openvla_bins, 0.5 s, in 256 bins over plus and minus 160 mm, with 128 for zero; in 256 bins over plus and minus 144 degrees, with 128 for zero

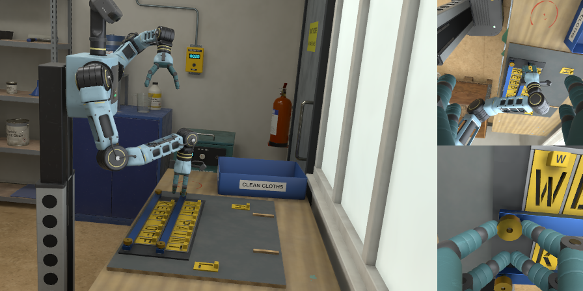R -157 182 1769, -16 96 22, 3 23 -97, 20, tips 19 -18 131, 19 17 131, -19 7 127, -19 -6 127. L -243 -264 1921, -4 99 -11, 99 5 11, 112, tips 19 66 131, 19 -66 131, -19 -66 131, -19 66 131. Base. Camera 652, 7 -97 -23

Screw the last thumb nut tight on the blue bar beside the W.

131 126 134 126 152 134 11 128 128 128 128 128 128 128 128 128 128 128 128 128 128 128 128 128 128 255 128 128 128 128 128 128 128 128 128 128 128 128 128 128 128
